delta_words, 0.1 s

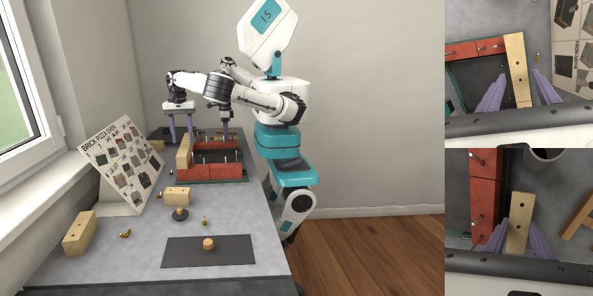R 4 457 1273, 1 100 0, -2 0 100, 44. L -186 351 987, 0 100 0, -100 0 -2, 59. Base. Camera 521, -1 37 93, 100 3 0

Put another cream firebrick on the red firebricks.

R left 2 up 40 near 2 tipaway 0 close 10 L right 0 B500500500
